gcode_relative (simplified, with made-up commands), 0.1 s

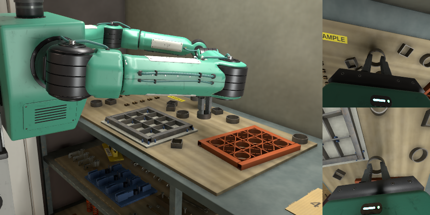R 652 -25 942, -1 0 -100, 99 13 -1, 25. L 778 191 931, 0 0 -100, 13 -99 0, 25. Base. Camera -190 -1064 1422, 50 80 -33, 85 -53 1

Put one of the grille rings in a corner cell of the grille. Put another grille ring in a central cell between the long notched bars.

T1 G91 G1 X-18.1 Y10.0 Z0.6 A0.0 B0.0 C0.0 S28.0
T2 G91 G1 X0.0 Y0.1 Z0.7 A0.0 B0.0 C0.0 S28.2
